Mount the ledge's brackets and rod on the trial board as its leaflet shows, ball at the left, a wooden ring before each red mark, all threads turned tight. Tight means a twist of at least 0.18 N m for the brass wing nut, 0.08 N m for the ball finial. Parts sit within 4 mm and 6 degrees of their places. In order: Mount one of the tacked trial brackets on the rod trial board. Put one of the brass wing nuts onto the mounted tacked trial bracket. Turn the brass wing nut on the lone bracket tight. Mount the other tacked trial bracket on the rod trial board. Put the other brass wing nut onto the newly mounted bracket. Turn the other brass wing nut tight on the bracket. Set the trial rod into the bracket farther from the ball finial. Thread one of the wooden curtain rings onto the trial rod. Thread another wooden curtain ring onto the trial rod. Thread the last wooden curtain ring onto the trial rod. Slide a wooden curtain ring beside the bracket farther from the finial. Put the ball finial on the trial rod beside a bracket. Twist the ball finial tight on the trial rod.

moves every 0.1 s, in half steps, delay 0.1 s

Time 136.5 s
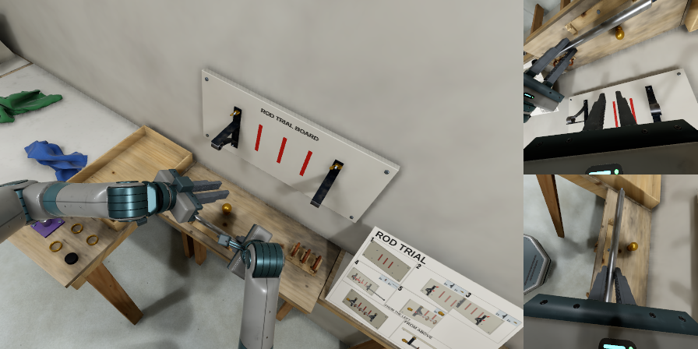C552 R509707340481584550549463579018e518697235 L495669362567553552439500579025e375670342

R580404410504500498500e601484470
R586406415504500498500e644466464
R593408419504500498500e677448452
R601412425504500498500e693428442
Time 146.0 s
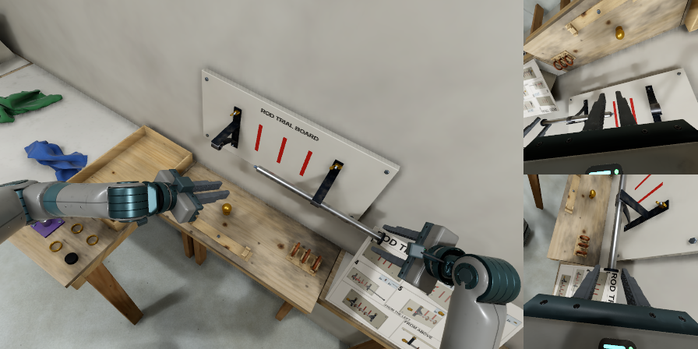C552 R596661328488578561545450574050e587658220 L495669362567553552438500579025e375670342

R497500500
R497500500500500500475
R498498499
hold
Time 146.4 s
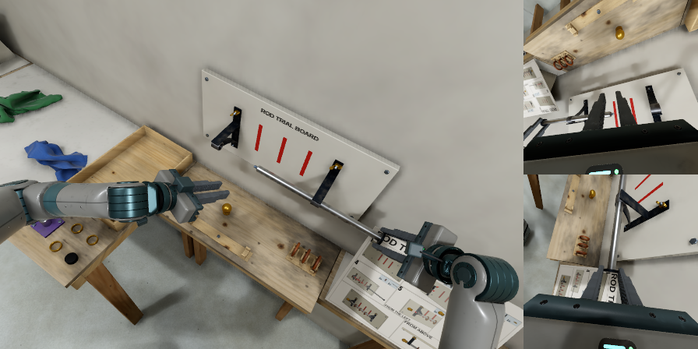C552 R596662329488578561545450574033e586658221 L495669362567553552438500579025e375670342

hold
hold
R497498497500500500490
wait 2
R492498501 L511506493499498502500
R485498506 L524518486495496503500
R473498514 L550536476491492508500
R463498521 L572554468487488510500
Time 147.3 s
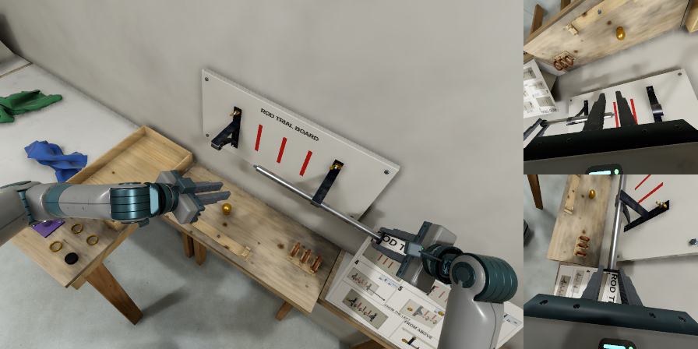C552 R595661329488579561546450573033e586658221 L497670361566554552438500578025e378671341

R452496525 L591566460486486512500e638548475
R445496530 L600574455484484513503e647544467
R444496532 L603576452483482515500
R446496529 L604578450483482515500
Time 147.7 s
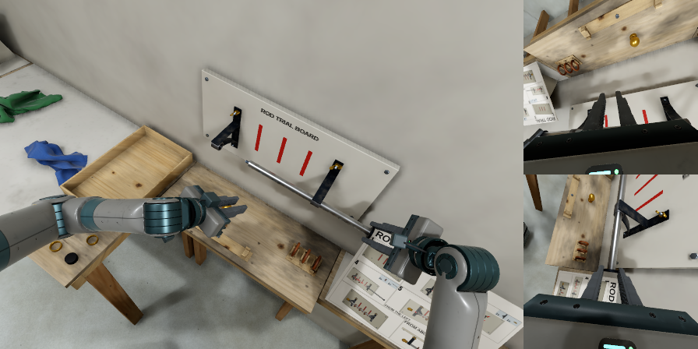C552 R588661333488579561546450574033e584659225 L510680356559562552432502574028e398678337

R457496522 L604576450483482515500
R468498515 L604576450485482516500
L605578449485482516500e637508441
R489498504 L604578450486482514500e631498439
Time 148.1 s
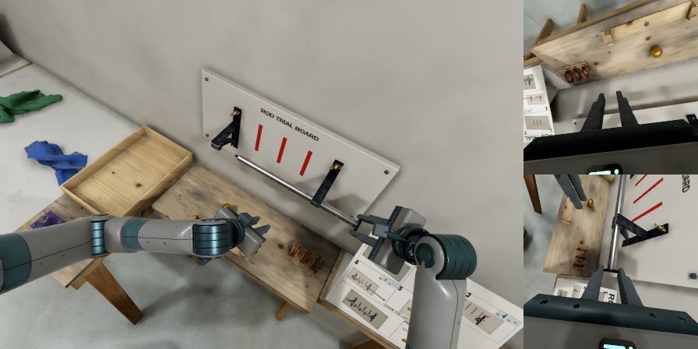C552 R581661337488579561546450574033e582660230 L527693349548571551425503566028e421683329

L603576454486482514500e623492440
L597576459487482513500e614486440
L581574475490486510500
L564570490492490507500
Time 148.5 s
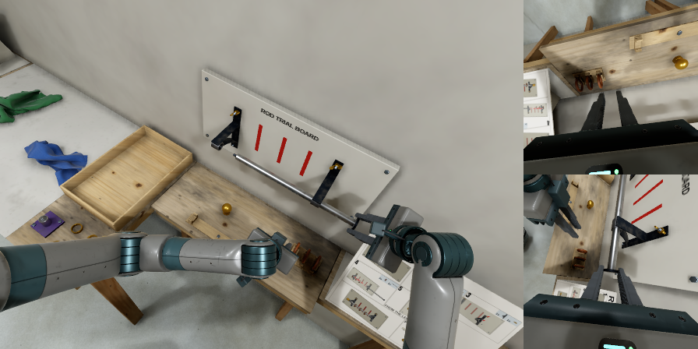C552 R581661338488579561546450574033e582660230 L545706341535579550418501557028e442683318

L542556505495494503500
L524540512
L508522512
hold
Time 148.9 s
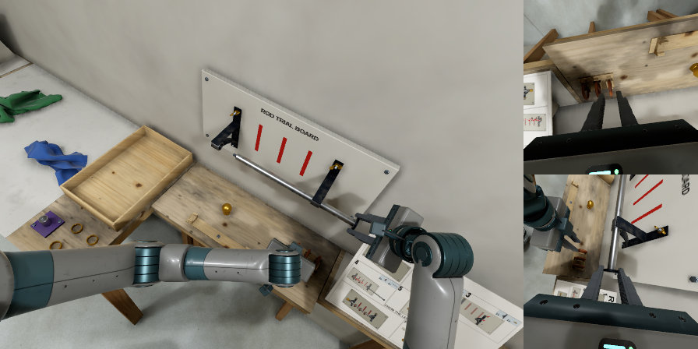C552 R581661338488578561546450574033e581660230 L554716340530582549415499553028e451681313

hold
R496498499
hold
hold
hold
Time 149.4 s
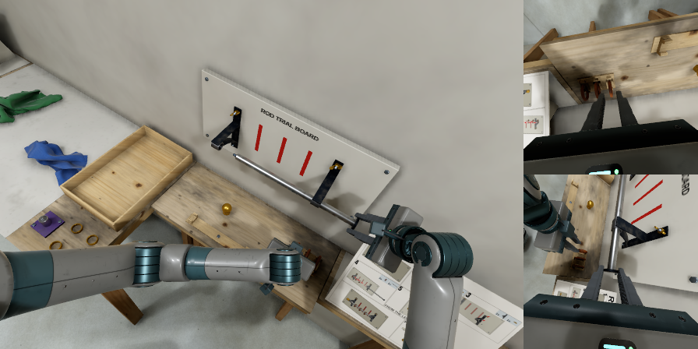C552 R580661338488578561546450574033e581660230 L554717341530582548415500553028e451681313

hold
L496496502
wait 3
L497504503
L501512508
L506526515500502500500
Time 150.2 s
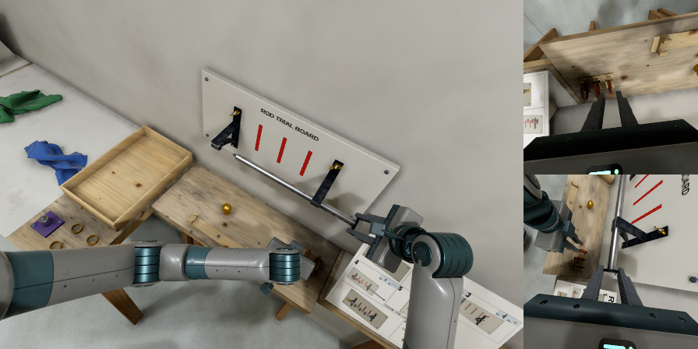C552 R580661338488578561546450574033e581660230 L554717342530582548415500553028e450681313

L509534520
L512538523501504498500
L511536522
L507528516
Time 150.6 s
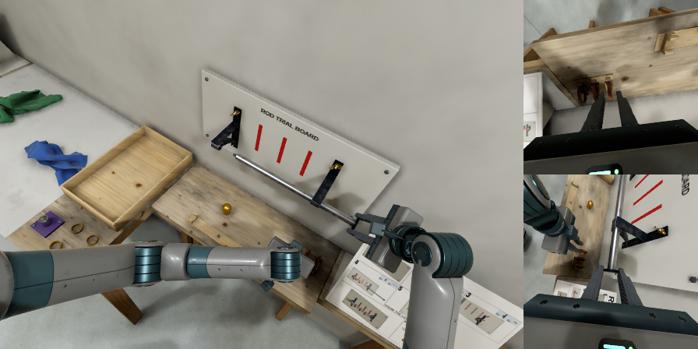C552 R580661338488578561546450574033e581660230 L556722345531582548416500554028e451681313

L505518509
hold
hold
L497498500
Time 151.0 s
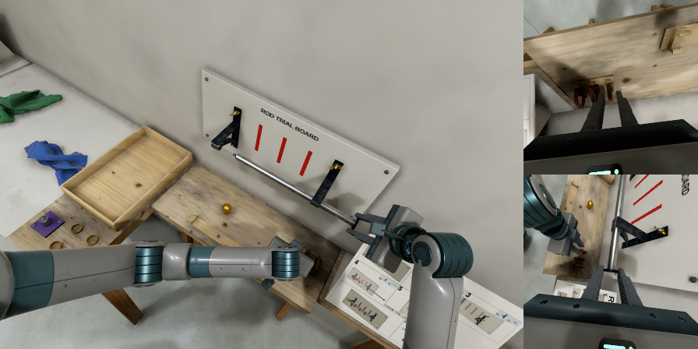C552 R580661338488578561546450574033e581660230 L557726347532582548416500555028e451681313

hold
L497498500498500499472
hold
hold
L496498499500500500500
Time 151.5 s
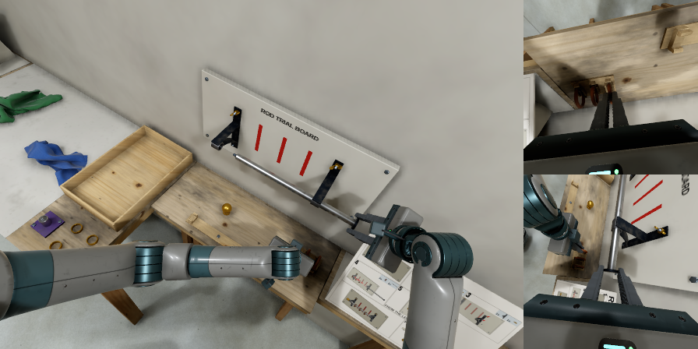C552 R580661338488578561546450574033e581660230 L557726347532582548416500555008e451681313

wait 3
L497488500
L496474499
L490450500e503490518
L479432501503500500500e494490523
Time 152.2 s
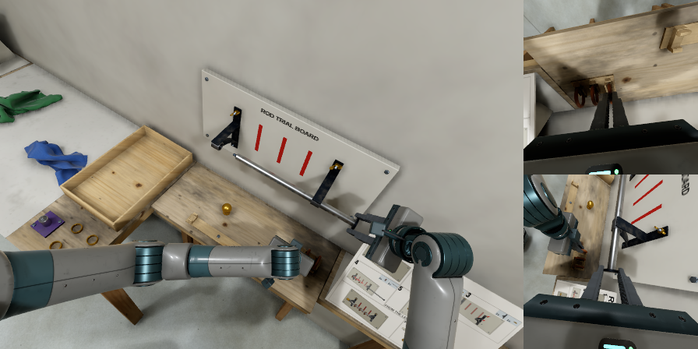C552 R580661338488578561546450574033e581660230 L557725347532582548416501555008e451681314

L455420502504500498500e473498530
L431414506508498496500e454506532
R496498499500500500500 L408414509509498495500
L395414513511498493500
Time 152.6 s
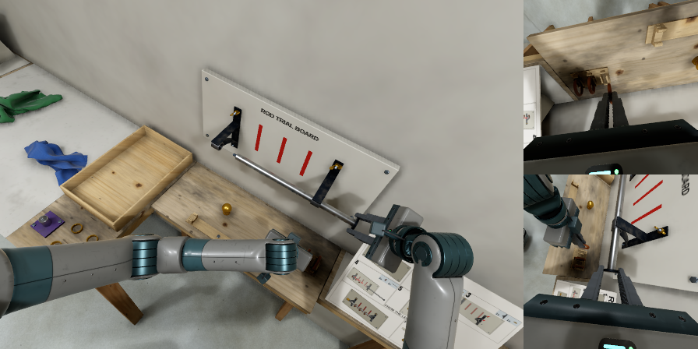C552 R580661338488578561546450574033e581660230 L552714347533581549417500555008e447681318

L387414517511498493500
L386414521512498494500
L386412527513498493500e419498543
L388414531513498493500e420492546
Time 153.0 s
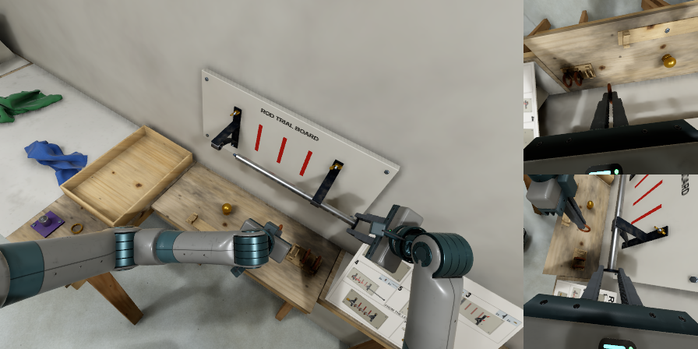C552 R580661338488578561546450573033e581661230 L535700349536576554416501555008e434683324

L390412535513498493500
L392412539513498493500
L394410543513498493500
L397408548513498493500
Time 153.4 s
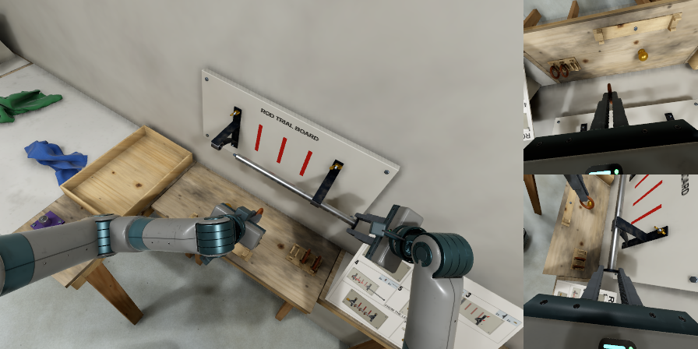C552 R580661338488578561546450573033e581661230 L518686355539570560416500554008e420682331

L398408554513498493500e422466550
L403408558512498492500e420460551
L407410564512498492500e419456550
L416414566512498492500e423456546
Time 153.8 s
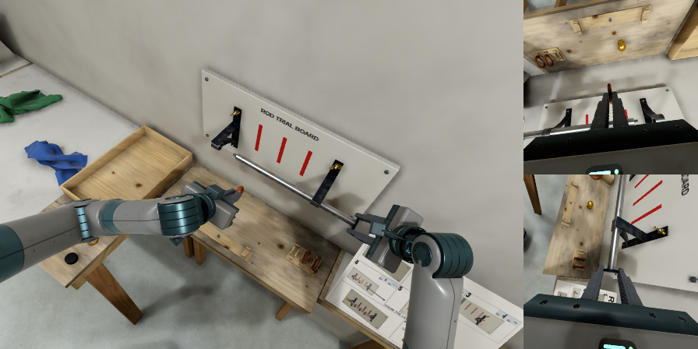C552 R580661338488578561546450573033e581661230 L502672363541564565416500554008e407678338

L437426570512498494500e437458540
L462440572
L494460572505498497500
L515476568
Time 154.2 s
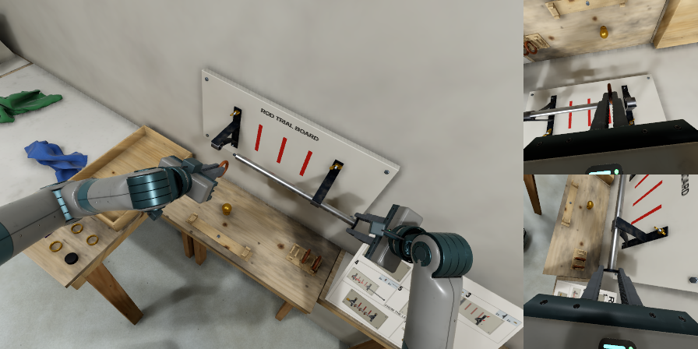C552 R580661338488578561546450573033e582661230 L491659374543559569415500553008e396671345

L522488553
L520492539
hold
L504496508
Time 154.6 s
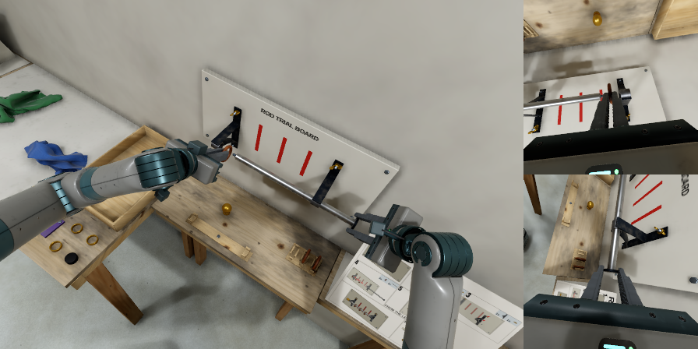C552 R580661338488578561546450574033e582661230 L493657384543558569415500552008e397668348

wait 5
L500500497
hold
hold
L500498497
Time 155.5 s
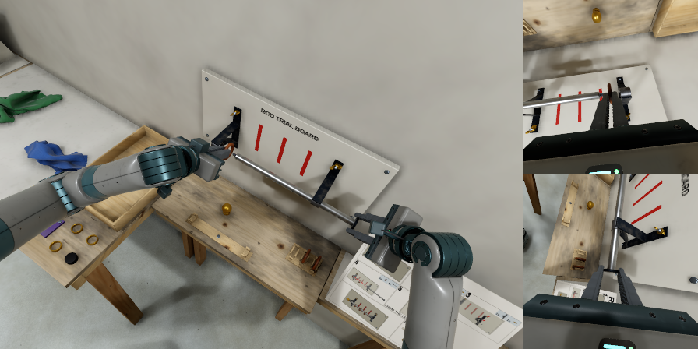C552 R580661338488578561546450574033e581661230 L494656385543557569415501552008e397668348

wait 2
L504498495
L511500493502502501500
L524502486
L537502479
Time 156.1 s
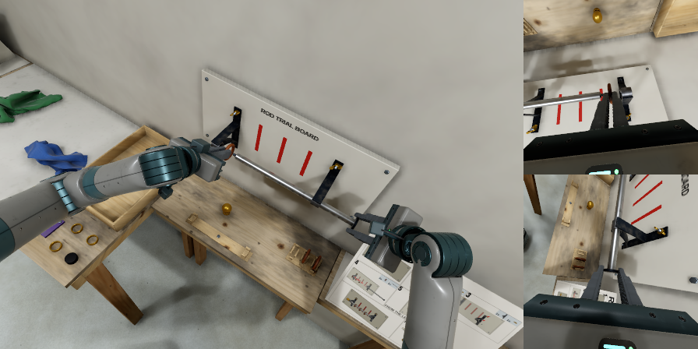C552 R580661338488578561546450573033e581661230 L495657385543558569415500553008e398668348

L556500465
L573498454e586504492
L589496440
L601496435
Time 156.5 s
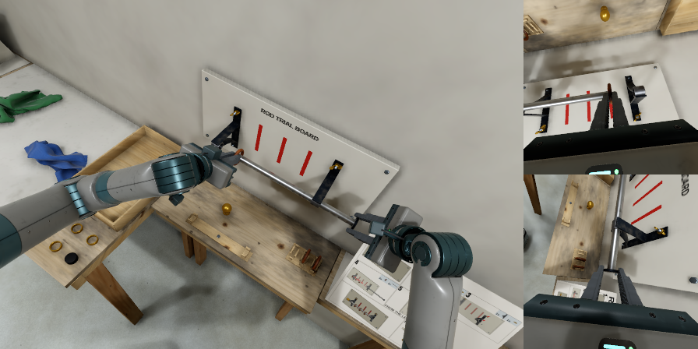C552 R580661338488578561546450574033e581661230 L503657381543557569415500553008e407669347

L609496428
L613496426
L615496423e624492464
L614496425e618486461
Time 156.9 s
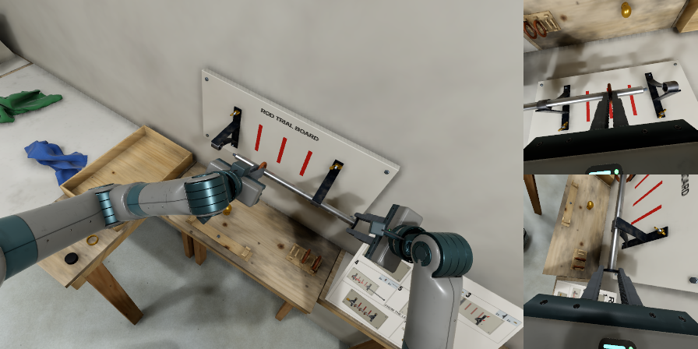C552 R580661338488578561546450574033e581661230 L520657370543557570415500553008e427669343

L609496428e609484459
L598498435e595486458
L577502449
L553504463
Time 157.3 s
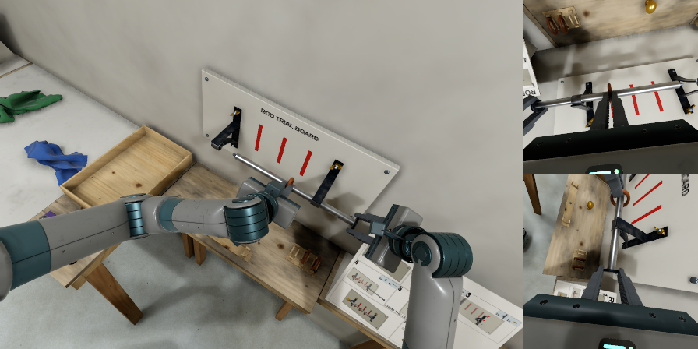C552 R580661338488578561546450574033e581661230 L538657359543558570415499553008e445667336

L530506478
L514506488
hold
hold
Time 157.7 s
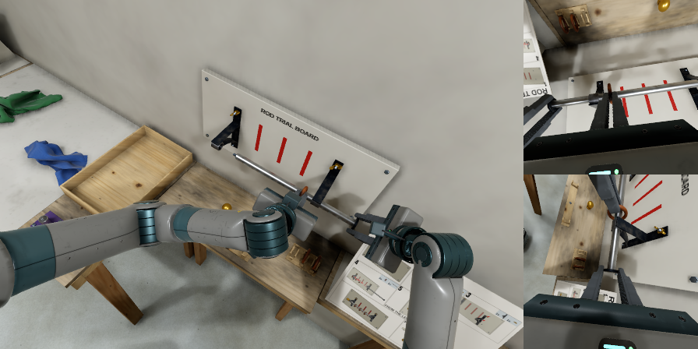C552 R580661338488578561546450573033e581661230 L546658354543557570415499553008e451667332

hold
hold
L497500497500500500513
hold
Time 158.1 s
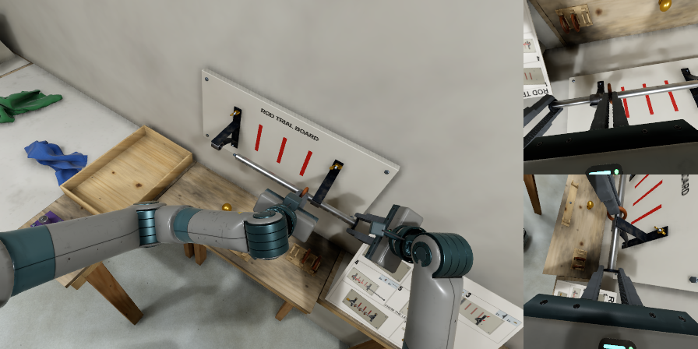C552 R580661338488578561546450573033e581660230 L546658354543557570415500553008e451667332

hold
hold
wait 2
L494494495
L490488487
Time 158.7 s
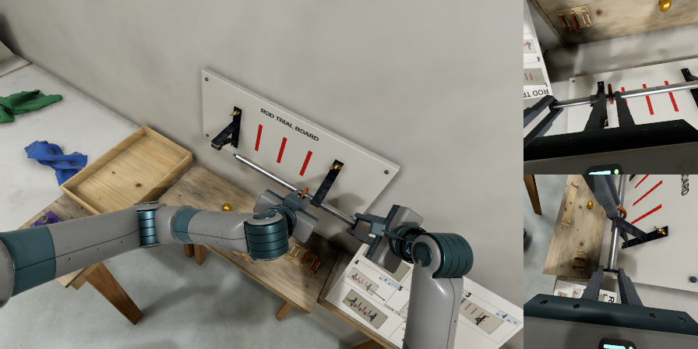C552 R580661338488578561546450573033e581661230 L546658353543557570415500553021e451667332

L484484475
L482484462499500502500
L487504456495500503503
L501538454491500505500e513514474
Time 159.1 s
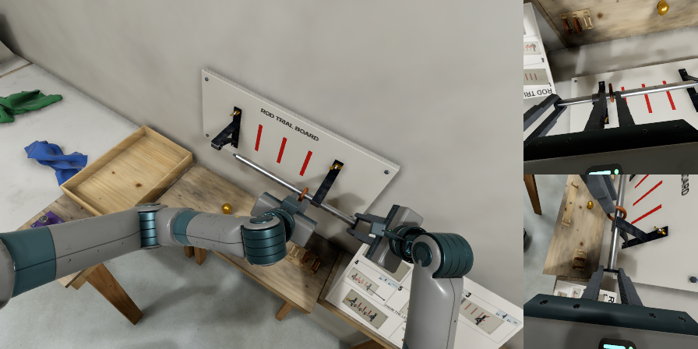C552 R580661338488578561546450573033e581661230 L544656349543558569415500553022e452667331

L515576458485498509500e509524466
L528606461483498512500e508530458
L534624463480500512503e506534451
L537634463480500512500e504534450
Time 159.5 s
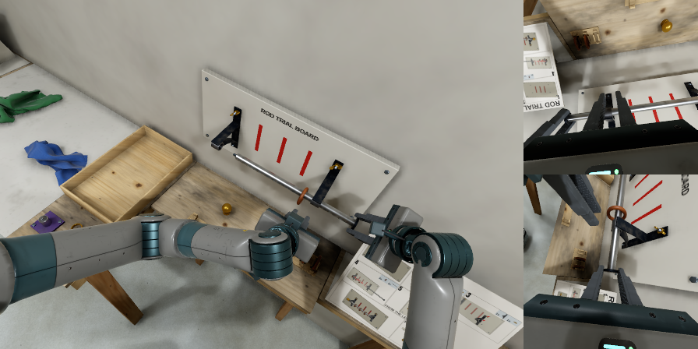C552 R580661338488578561546450573033e581661230 L547669343540565565415499553027e454670326

L540634463478500511500e507530449
L540634463480500512500e512526450
L540634466481500511500e515522453
L541632468481500511500e518516455
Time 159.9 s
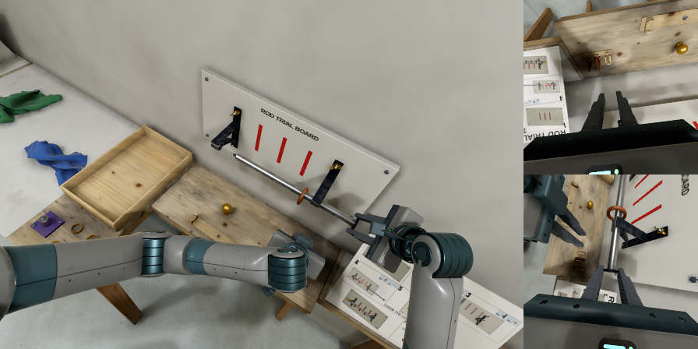C552 R580661338488578561546450573033e581660230 L554691337534574557415499552027e456676318

L537624479483500509500
L533608491485502506500
L526586503
L517562511494502501500
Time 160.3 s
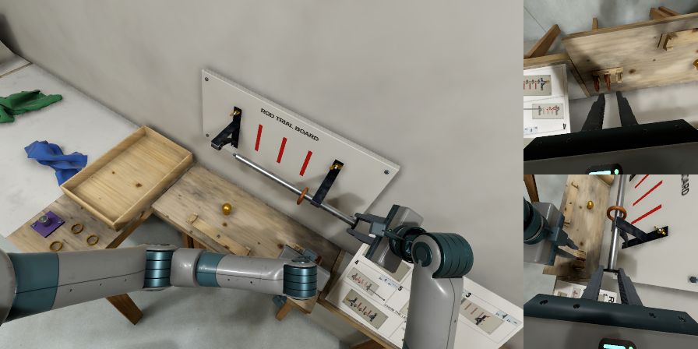C552 R580661338488578561546450573033e581661230 L561711334530581550415499552027e459678311

L510536513
hold
hold
hold
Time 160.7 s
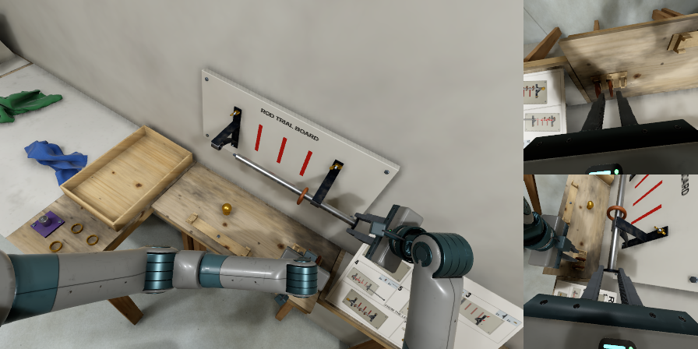C552 R580661338488578561546450573033e581661230 L563717336530582549415500553027e459678309

L497498500
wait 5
L496498502
hold
hold
hold
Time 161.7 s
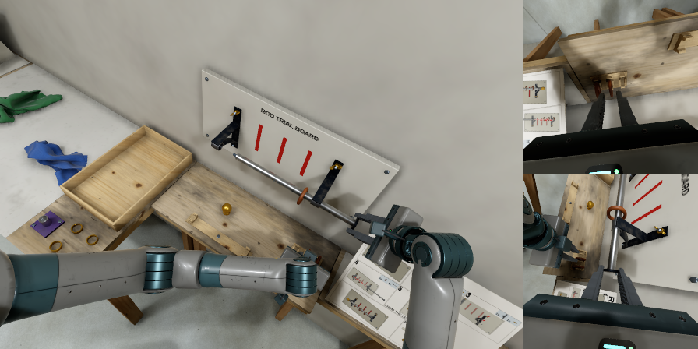C552 R580661338488578561546450573033e581661230 L563717336530582549415500553027e459678309

L499504502
L501512506500498500500
L506524512
L508532519
L509536520500498500500
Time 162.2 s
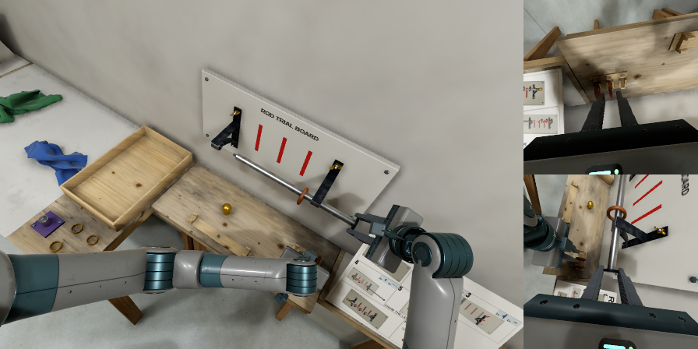C552 R580661338488578561546450573033e581661230 L563719337530582549415500552027e459678309

L509534520
L507526513
L504516511
L501508506
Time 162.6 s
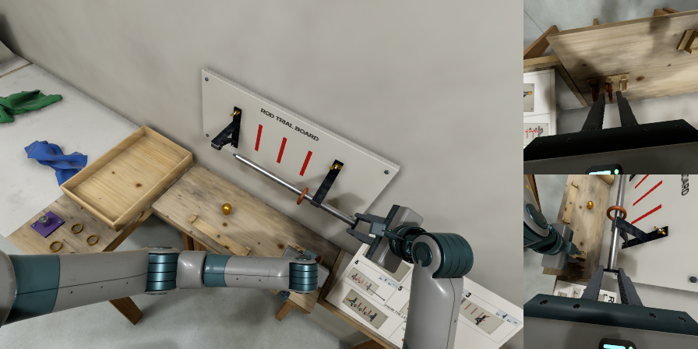C552 R580661338488578561546450573033e581661230 L565725340529582549414499551027e461678309

hold
hold
hold
L496498499500500500473
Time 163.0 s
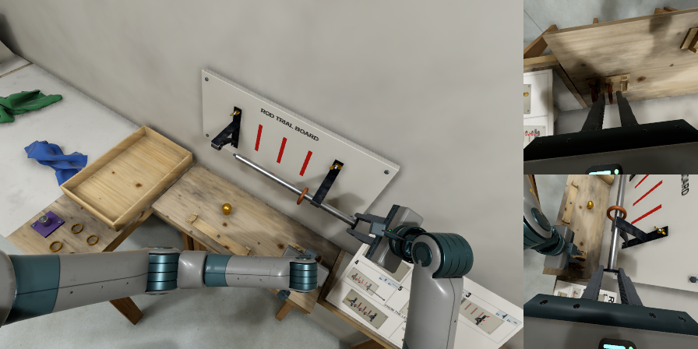C552 R580661338488578561546450573033e581661230 L566726341529582549414500552027e461677308

hold
hold
hold
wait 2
L498486499
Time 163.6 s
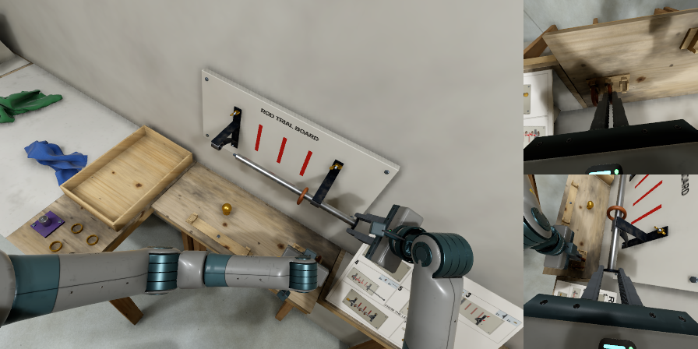C552 R580661338488578561546450573033e581661230 L566726341529582549414500552008e461678308

L496472499e504490511
L489448501501500498500e498490519
L472430503503500497500e487496526
L447418506505500497500e464508532
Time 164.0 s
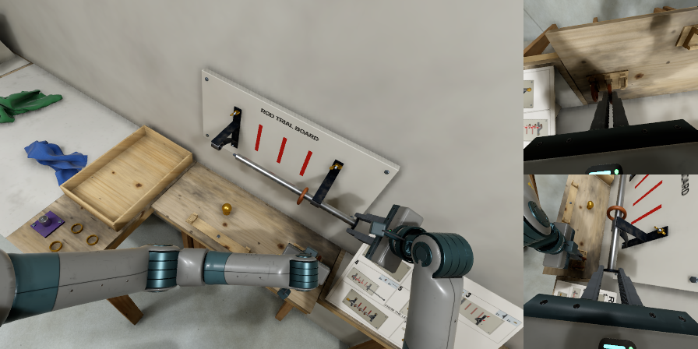C552 R580661338488578561546450574033e581660230 L565722341530582549414500552008e460677310

L420412510508500496500e443516539
L398414516509500495500e425522542
L384416520511498493500e415522545
L378416525512498494500
